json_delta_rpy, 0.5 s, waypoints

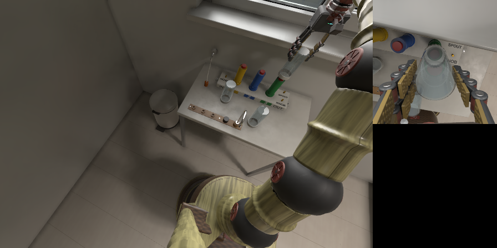R 713 -86 1025, 0 0 -100, 13 -99 0, 56. Base. Camera 37 209 1500, 41 13 -90, 31 -95 0

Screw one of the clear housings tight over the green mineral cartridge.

{"arm": {"position": {"x": -1.2, "y": 0.5, "z": -52.0}, "rotation": {"roll": 0.0, "pitch": 0.3, "yaw": 25.7}, "grip": 0.38}}
